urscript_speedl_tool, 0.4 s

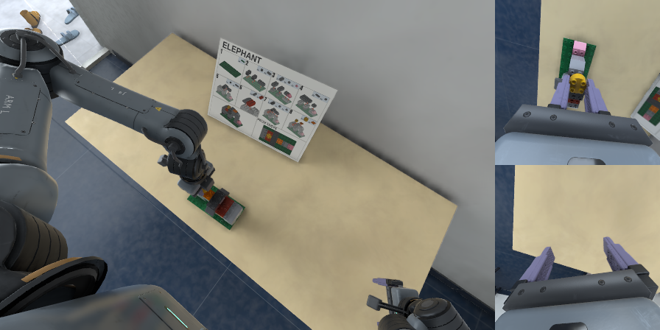R 365 726 -119, 0 100 0, 7 0 100, 94. L -137 693 199, 0 100 0, 54 0 84, 31. Base. Camera 837, 0 93 36, 100 0 0

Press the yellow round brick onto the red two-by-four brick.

speedl(in_tool([0.000, 0.000, 0.000, 0.00, 0.00, 0.00]), a=5) # right
rq_move(0) # right
speedl(in_tool([-0.181, -0.014, 0.031, -0.01, 0.01, 0.06]), a=5) # left
rq_move(254) # left
set_base([0.000, 0.000, 0.000])
